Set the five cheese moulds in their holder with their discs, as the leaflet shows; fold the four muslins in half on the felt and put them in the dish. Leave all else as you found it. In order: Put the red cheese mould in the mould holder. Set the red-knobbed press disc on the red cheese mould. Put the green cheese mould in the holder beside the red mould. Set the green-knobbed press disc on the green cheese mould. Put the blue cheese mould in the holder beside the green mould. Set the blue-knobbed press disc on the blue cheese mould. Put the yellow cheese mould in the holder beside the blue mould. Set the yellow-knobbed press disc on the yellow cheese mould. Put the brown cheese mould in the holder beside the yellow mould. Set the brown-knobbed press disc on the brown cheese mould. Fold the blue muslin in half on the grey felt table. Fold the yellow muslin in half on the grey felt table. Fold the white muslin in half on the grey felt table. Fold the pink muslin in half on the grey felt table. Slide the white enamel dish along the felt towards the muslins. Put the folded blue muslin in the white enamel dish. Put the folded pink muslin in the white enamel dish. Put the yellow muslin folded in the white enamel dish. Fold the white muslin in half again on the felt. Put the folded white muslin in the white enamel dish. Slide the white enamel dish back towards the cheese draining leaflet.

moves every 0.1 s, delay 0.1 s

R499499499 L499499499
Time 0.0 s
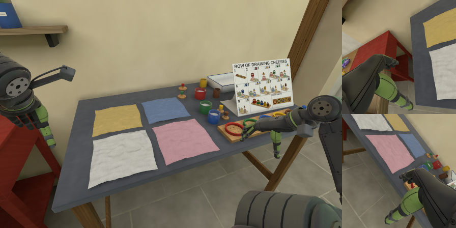C532 R579598352500600499430500572096t515488623i521606624m504606625r487607622l472604602e602596279 L412568334500600500570500429096t515512623i521394624m504394625r487393622l472396602e401546250 E456533

E503510
E510536
E519568
E526595
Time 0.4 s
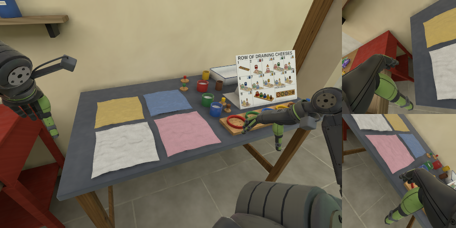C537 R581596351499600499432500573096t515488623i521606624m504606625r487607622l472604602e603594278 L415566337500600499569500427096t515512623i521394624m504394625r487393622l472396602e402545253 E457538

E529605
E526593
E518563
hold
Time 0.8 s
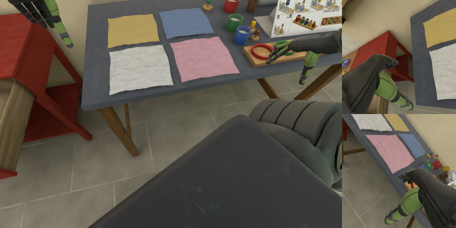C561 R595589347499600499441500581096t515488623i521606624m504606625r487607622l472604602e608587272 L428559353500600499560500420096t515512623i521394624m504394625r487393622l472396602e405537271 E464562

hold
hold
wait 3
E499500
E486487
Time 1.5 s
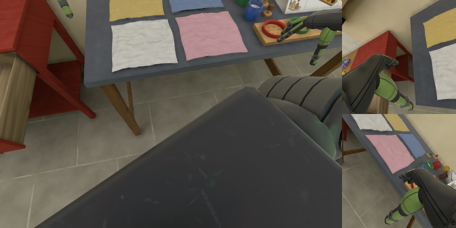C565 R597588346499600499443500582096t515488623i521606624m504606625r487607622l472604602e609586271 L430558356500600499558500418096t515512623i521394624m504394625r487393622l472396602e406536275 E465566

E459461
E425429
E396401
E380386
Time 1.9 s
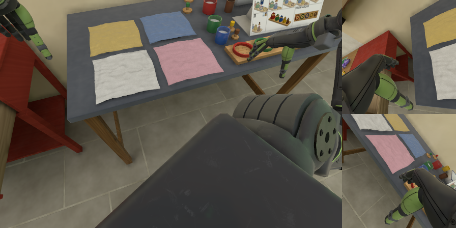C554 R574591360500600499428500569096t515488623i521606624m504606625r487607622l472604602e601589288 L409561337500600500573500431096t515512623i521394624m504394625r487393622l472396602e401539252 E454555

E382387
E402406
E436439
hold
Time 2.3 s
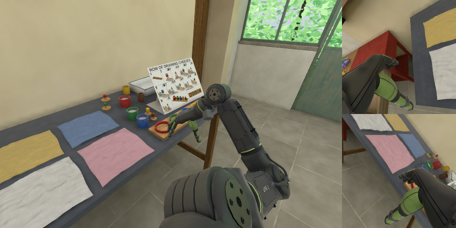C528 R508600374500600499404500528096t515488623i521606624m504606625r487607622l472604602e564598323 L372569277500600500596500473096t515512623i521394624m504394625r487393622l472396602e404548198 E426529

hold
hold
hold
hold
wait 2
